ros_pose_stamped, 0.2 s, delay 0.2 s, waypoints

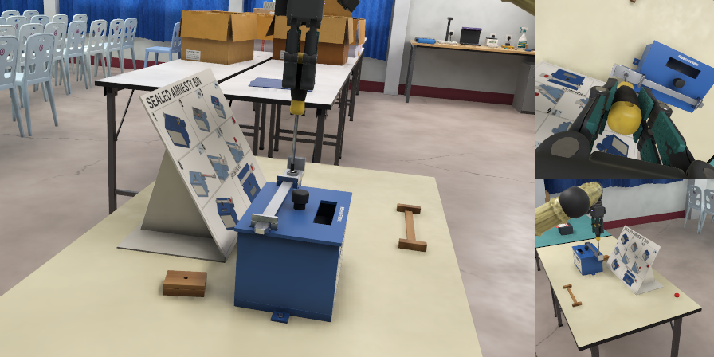R 725 -9 304, 1 0 -100, -9 100 0, 31. Camera 601 936 425, 16 -94 -30, -98 -19 7
pose: {position: {x: 0.7252, y: -0.0090, z: 0.3040}, orientation: {x: -0.044, y: 0.999, z: 0.000, w: 0.007}}
gripper: {position: 0.0309}

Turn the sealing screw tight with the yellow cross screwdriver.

pose: {position: {x: 0.7239, y: -0.0101, z: 0.3017}, orientation: {x: 0.365, y: 0.931, z: -0.002, w: 0.000}}
gripper: {position: 0.0221}
